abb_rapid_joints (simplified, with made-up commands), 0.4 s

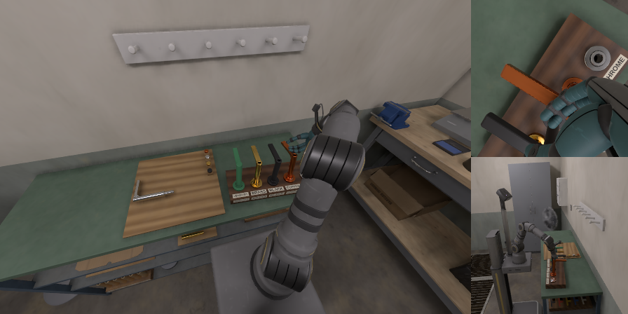R joints 36 21 -13 86 30 83 53, 424 -211 237, 34 82 -46, -6 -47 -88, 30, tips 13 18 104, 17 60 105, 4 61 105. Torso joints 577. Base. Camera 16 137 688, 66 -18 -73, -26 -97 0
MoveAbsJ [36.1,20.5,-13.0,86.5,29.7,82.8,53.1], v10, fine, tool0;
g_MoveTo 29.9;
Set_thumb [12.8,18.1,104.1];
Set_index [17.2,60.4,105.4];
Set_middle [3.9,60.7,105.1];
Set_torso [576.7];
Set_base [0.0,0.0,0.0];

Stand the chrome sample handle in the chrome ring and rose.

MoveAbsJ [19.1,8.3,-7.5,95.2,16.8,70.1,74.9], v300, fine, tool0;
g_MoveTo 29.7;
Set_thumb [12.8,17.6,104.0];
Set_index [17.2,60.3,105.4];
Set_middle [4.0,60.6,105.1];
Set_base [0.0,-0.1,0.0];
